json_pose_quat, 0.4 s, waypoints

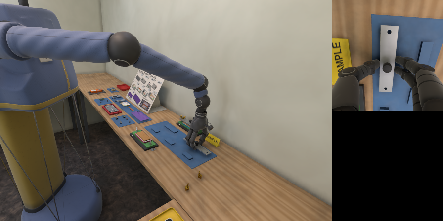R 957 30 828, 0 0 -100, -70 -71 0, 37, tips 0 -32 177, 15 28 178, -15 28 178. Base. Camera 906 -871 1422, -14 90 -41, 98 17 5
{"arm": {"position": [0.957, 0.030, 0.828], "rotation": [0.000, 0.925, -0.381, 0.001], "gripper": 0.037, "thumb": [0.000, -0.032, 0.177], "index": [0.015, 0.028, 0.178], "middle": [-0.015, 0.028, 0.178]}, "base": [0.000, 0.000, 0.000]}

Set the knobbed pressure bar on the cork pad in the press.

{"arm": {"position": [0.957, 0.030, 0.835], "gripper": 0.020, "thumb": [0.000, -0.010, 0.170], "index": [0.015, 0.014, 0.174], "middle": [-0.015, 0.013, 0.174]}}
